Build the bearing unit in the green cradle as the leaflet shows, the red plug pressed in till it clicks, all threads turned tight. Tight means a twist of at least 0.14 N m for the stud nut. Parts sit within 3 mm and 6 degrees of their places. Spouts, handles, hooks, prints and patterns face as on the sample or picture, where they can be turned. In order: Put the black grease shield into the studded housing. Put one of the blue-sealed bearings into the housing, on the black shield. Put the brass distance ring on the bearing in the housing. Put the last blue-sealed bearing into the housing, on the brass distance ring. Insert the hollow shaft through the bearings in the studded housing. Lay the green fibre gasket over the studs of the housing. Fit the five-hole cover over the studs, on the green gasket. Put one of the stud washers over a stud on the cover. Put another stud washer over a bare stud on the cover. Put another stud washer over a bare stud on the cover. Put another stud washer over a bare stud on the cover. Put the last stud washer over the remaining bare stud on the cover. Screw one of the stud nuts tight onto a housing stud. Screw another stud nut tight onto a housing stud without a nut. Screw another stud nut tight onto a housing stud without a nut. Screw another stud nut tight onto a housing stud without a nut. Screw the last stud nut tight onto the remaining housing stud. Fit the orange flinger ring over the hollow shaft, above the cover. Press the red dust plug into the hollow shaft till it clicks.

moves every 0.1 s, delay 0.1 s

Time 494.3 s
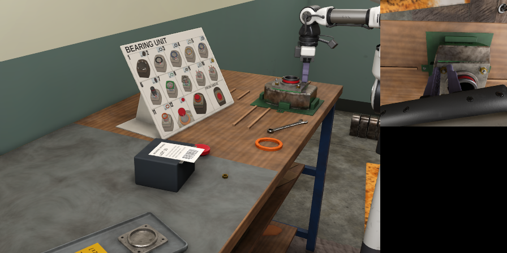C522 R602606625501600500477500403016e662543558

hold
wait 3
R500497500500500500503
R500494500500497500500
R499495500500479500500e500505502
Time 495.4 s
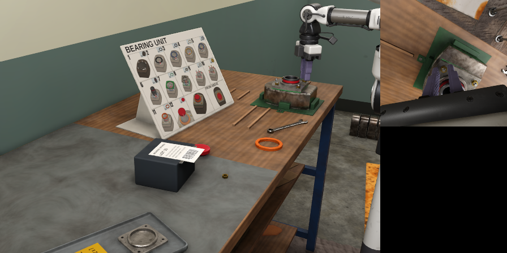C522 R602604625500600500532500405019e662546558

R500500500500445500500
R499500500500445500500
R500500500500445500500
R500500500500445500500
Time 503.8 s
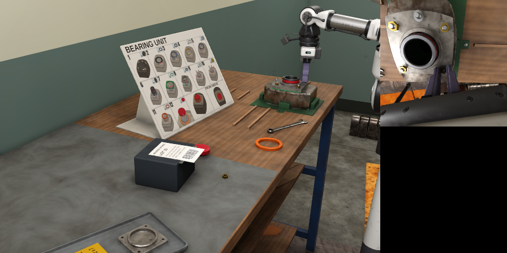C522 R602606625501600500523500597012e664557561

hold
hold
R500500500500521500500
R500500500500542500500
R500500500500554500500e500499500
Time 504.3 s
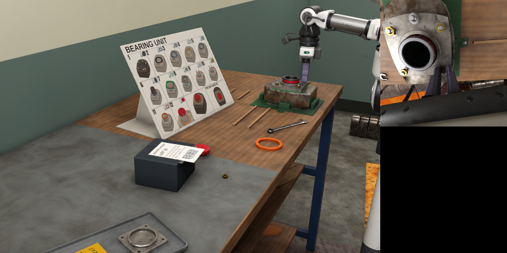C522 R602606625501600500548500588012e664556560

R500500500500554500500
R500500500500554500500
R500500500500553500500
R500500500500545500500
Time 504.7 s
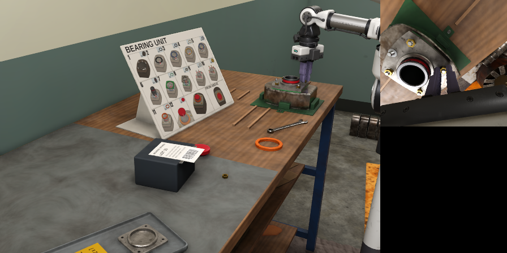C522 R602606625501600500591500541012e664556560

R500500500500535500500
R500500500500530500500
R500500500500527500500
R500500500500518500500
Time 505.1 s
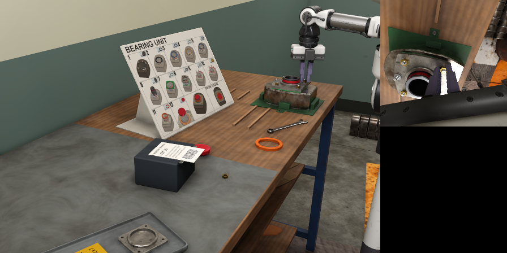C522 R601606625500600500599500488012e664553560

hold
hold
hold
R501500500500507500500
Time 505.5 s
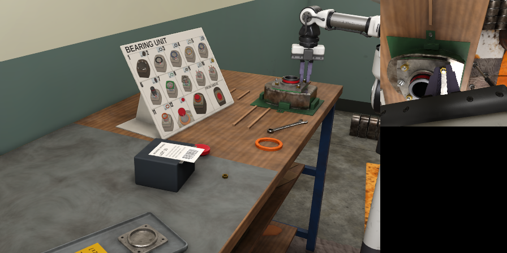C522 R601606625500600500598500482012e664553560

R501500500500513500500
R501500500500516500500
R500500500500515500500
R500500500500510500500
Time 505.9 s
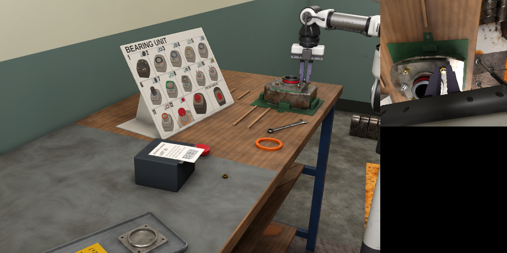C522 R601606625500600500595500467012e664553560

hold
hold
R501500500500502500510
R501500500500502500504
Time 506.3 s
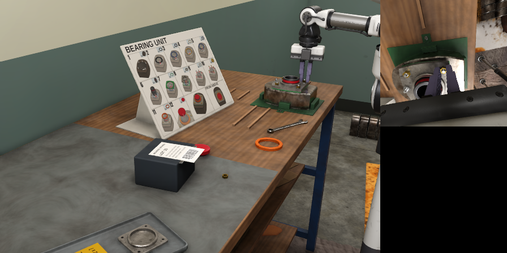C522 R601606625500600500593500462012e664552560

hold
hold
R499500500
hold
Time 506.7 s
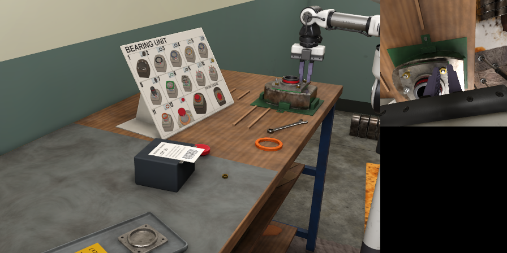C522 R602606625500600500592500461016e664552560

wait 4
R500492500
R499484498500499500500
R495478492500498500500
R491479484500496499508
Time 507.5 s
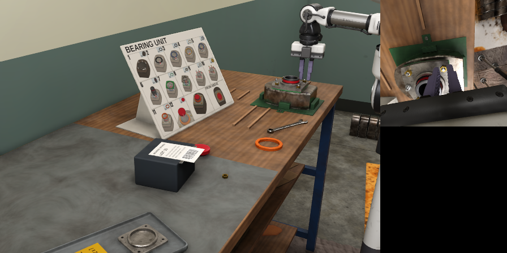C522 R601603625500600500592500461016e663551559

R484485472500493499500
R477492461500491500500
R473497453500489500500
R471500450499489500500
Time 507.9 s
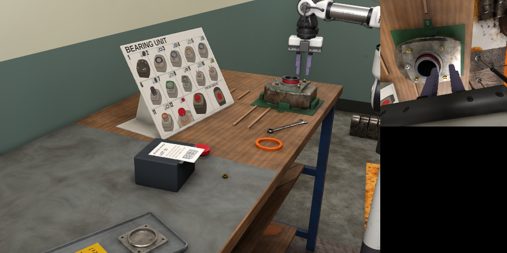C522 R594596612501600501596499471024e665546557

R470501449499488500500
R471501449499489500500e498499501
R471500448499489500500
R470500448499488500500
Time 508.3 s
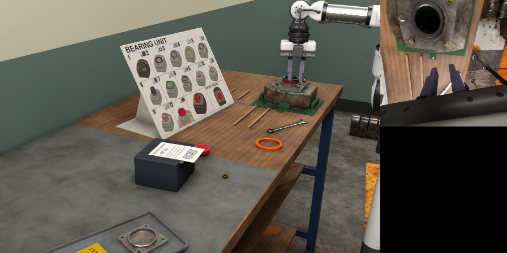C522 R584597595501600500599499485024e665545556

R470500449499488500500
R470501449499488500500
R470501449499489501500
R470500449499489501500
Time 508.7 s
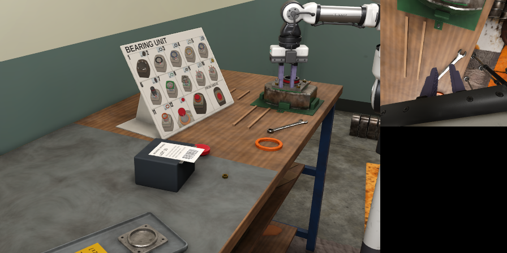C522 R572597574501600500600499501024e660543559

R471500449500489500500
R471500449500488500500e468494511
R471500449499488500500e463498513
R471500449499488500500e457511518
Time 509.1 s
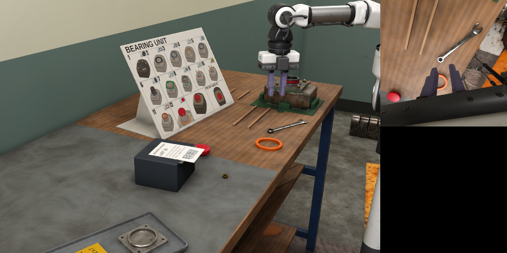C522 R560597553501600501599499517024e649539562

R470501449499489500500e452510517
R471504449500488500500e449503512
R471506450500488500500
R471508450500488500500
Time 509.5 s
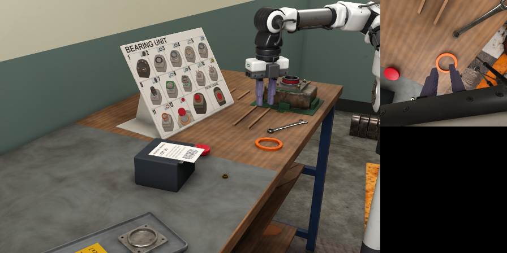C522 R548597533501600500595499532024e630542568

R471511451499489501500e442507502
R471513451499488501500e438519502
R472517452499488500500e437518497
R472519452500488500500e439509490
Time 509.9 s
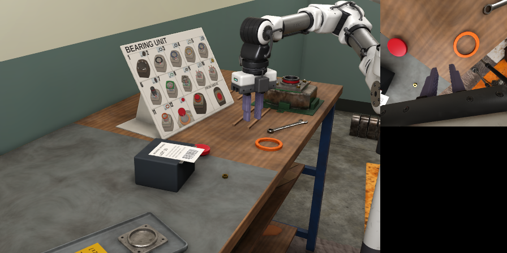C522 R535602510501600500587499550024e600545568

R473522453500488501500
R473524455500488501500
R474526457499489500500
R476526460499490500500
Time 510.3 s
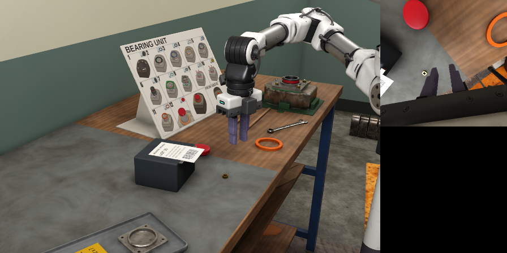C522 R525610494501600500579499562024e583546563

R482521469499492501500
R488514480500494501500
R494507490
hold
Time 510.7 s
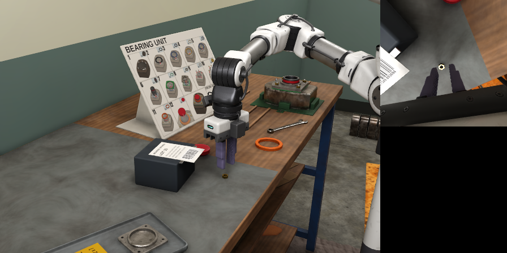C522 R518619480501600500570499571024e566550555

hold
hold
hold
R501506500500501500500
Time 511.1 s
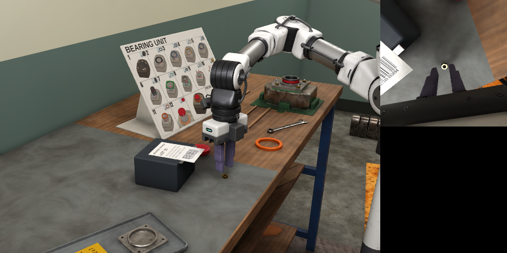C522 R517619480501600500570500571024e566550555

R502511500500502501500
R502514500
R501512500
R500507500
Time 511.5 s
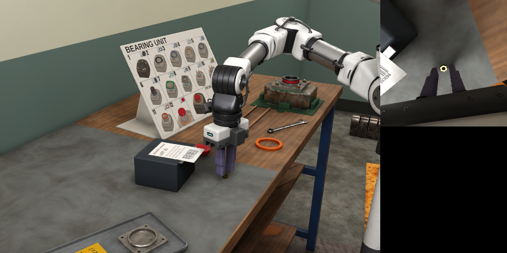C522 R518623480500600500572500570024e566552555

R500503500
hold
R500500500500500500485
hold
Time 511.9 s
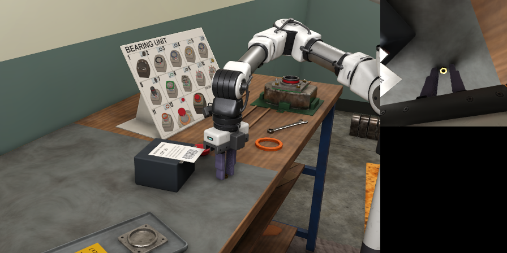C522 R518625480500600500572500570024e566553555

hold
hold
hold
hold
hold
R500500500500500500507
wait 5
R501493501
R502485503500499500500
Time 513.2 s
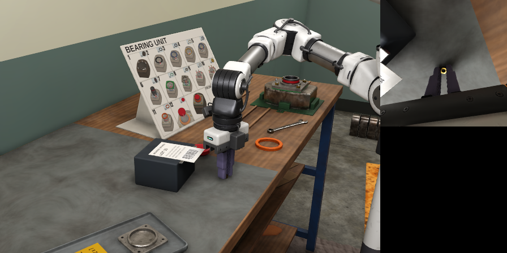C522 R518625480500600500572500570012e566553555

R505479511500495500500
R508478520500490500500
R512479530500485499500e530499518
R514479536500482499500
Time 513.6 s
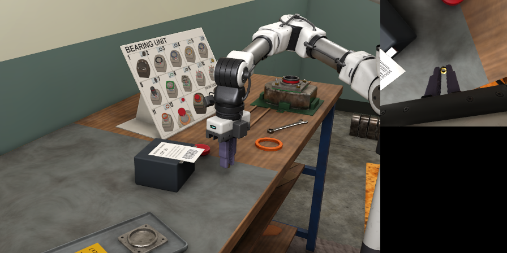C522 R520617484499600500567501574012e571550558

R515480539500480500500
R516481540500480500500
R517483541500480500500
R516484541500480500500
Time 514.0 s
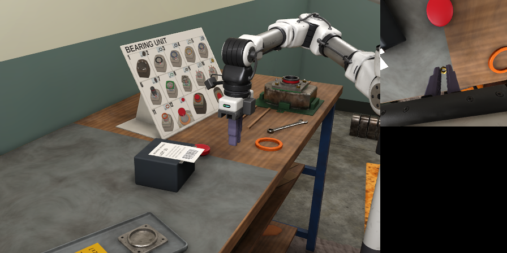C522 R526609499500600500545501589012e587550566

R516485541500479500500
R516487541501479500500
R516488542501480499500
R516489542500480499500
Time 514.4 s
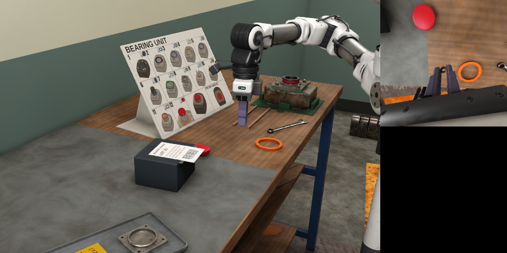C522 R532603516499600500518501598012e603553571

R517491542500480500500e538503503
R517493542500480500500e539495500
R517493543500480500500e537498499
R517494543500480500500e535497497
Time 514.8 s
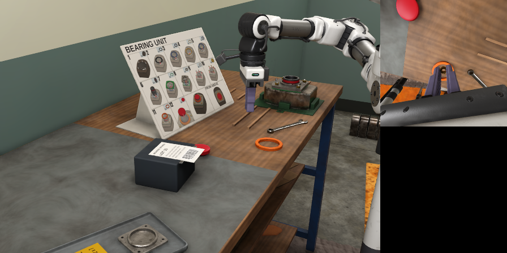C522 R539599533500600500491500600012e619554573

R517496544500479500500e533494495
R517497544501479500500e530499496
R517499544500480500500e528499495
R517500545500480500500e527494493
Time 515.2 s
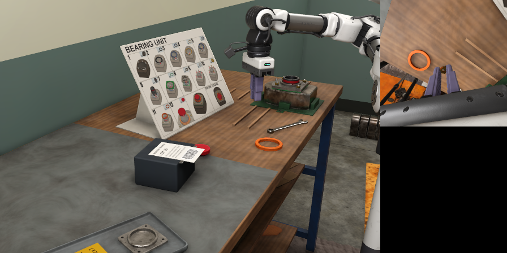C522 R547597552500600500460500592012e635554571

R517500545500480500500
R517499544501479500500
R517500544501480500500e517502496
R517500545500480500500e516493494
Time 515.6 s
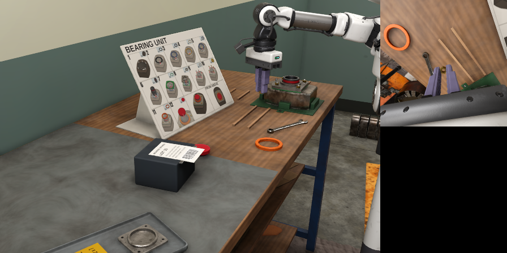C522 R554597570500600500436501577012e643554569

R518500545500480500500e513495495
R518500545501479501500
R517500545501479500500
R517499544500480500500
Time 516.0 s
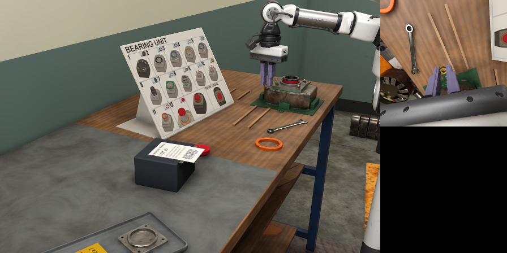C522 R560597586500600500419500559012e647553568

R517499544500480500500
R518500545501480500500
R518500545501479500500e497490499
R517500544501480500500e496489499
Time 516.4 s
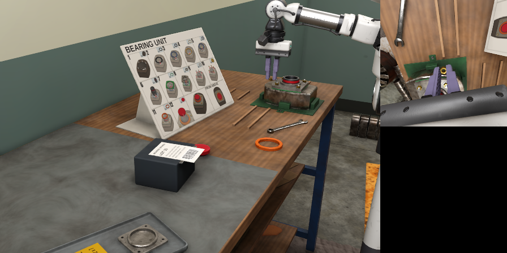C522 R567597604500600499406500535012e648556568

R517499544501480500500
R516500541501481500500
R512500532500485500500
R508500521501490500500
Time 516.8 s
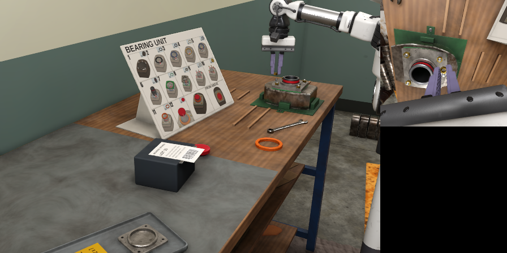C522 R575597623500600500400500505012e644554569

R504500510
hold
R499500500
hold
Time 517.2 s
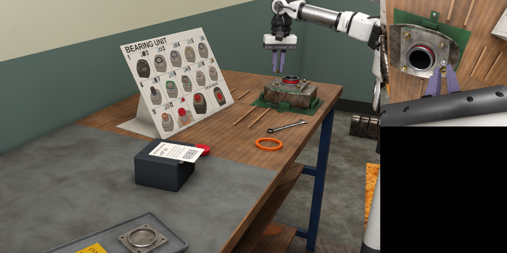C522 R576597627500600500400500499012e643554569

hold
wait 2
R500502500
R500505500
R500506500500500499500
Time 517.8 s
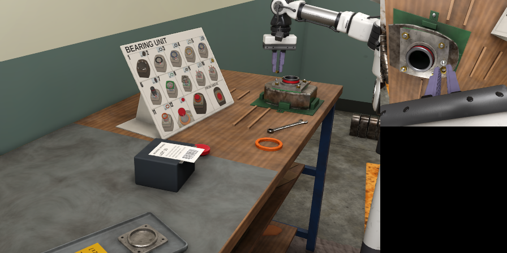C522 R576598627500600500400500499012e643554569

R500506500
R500506500
R501507500
R501506500
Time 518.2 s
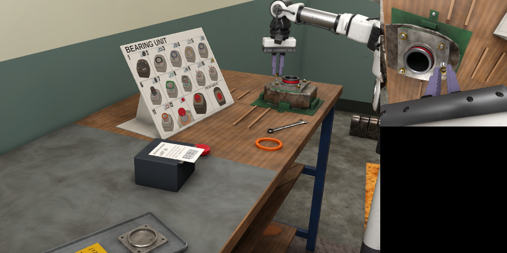C522 R576600627501600500400501499012e643555569

R500506500
R500506500
R500505500
R500504500
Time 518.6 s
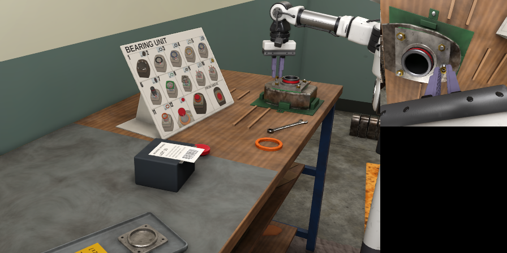C522 R576603627501600500400501499012e644557569

R500504500
R500505500
R500505500
R500504500
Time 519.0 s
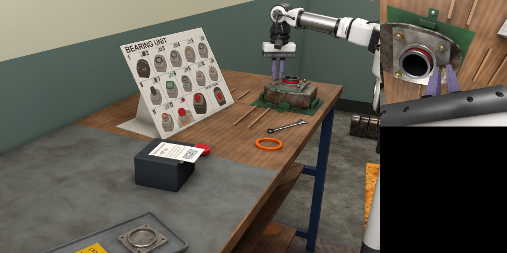C522 R576605627501600500400501499013e644557569

R500504500
R500506500
hold
R500500500
hold
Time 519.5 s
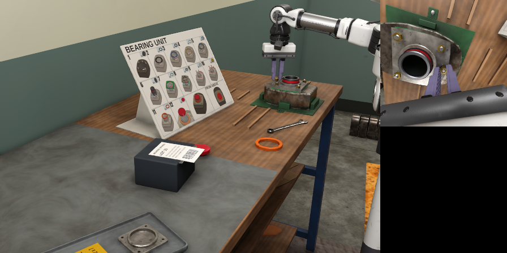C522 R576605627501600501400501499013e644558569

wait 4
R500500500500500500510
R500500500500500500505
hold
hold
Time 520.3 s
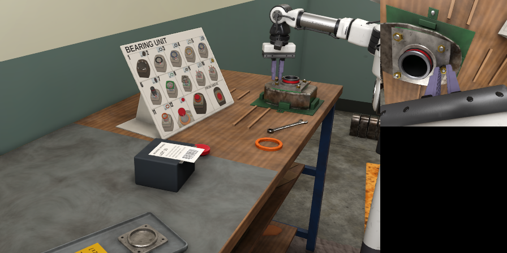C522 R576605627501600500400501499012e644558569

hold
hold
R500499500500500500503
R500498500500500501500
R500497500
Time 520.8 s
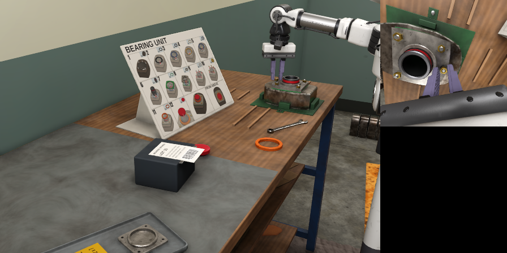C522 R576605627501600500400501499017e644558569

hold
hold
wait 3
R500501500
R500502500500500500490
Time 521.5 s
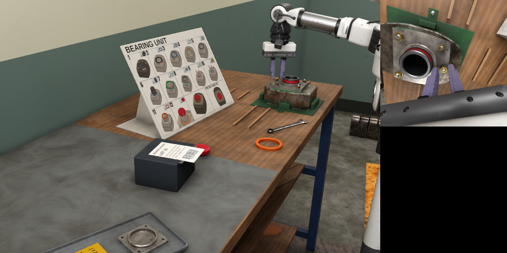C522 R576604627500600500400500499020e644558569

R500502500
hold
hold
hold
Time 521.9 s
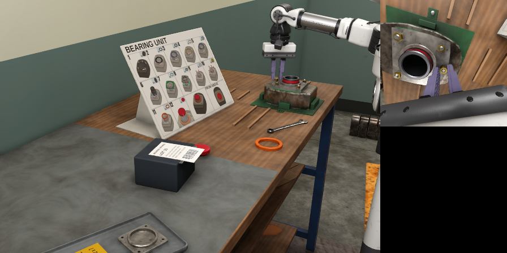C522 R576605627500600500400500499013e644558569

hold
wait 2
R500500500500521500500
R500500500500542500500
R500500500500553500500
